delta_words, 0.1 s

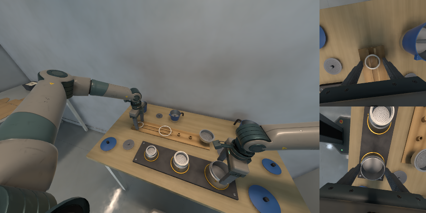R 291 549 200, 0 100 0, 31 0 95, 91. L -152 612 544, 0 100 0, 31 0 95, 75. Base. Camera 641, 0 63 78, 100 0 0

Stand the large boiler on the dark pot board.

R left 1 down 1 open 21 L right 0 tipaway 0 close 22 B500500500
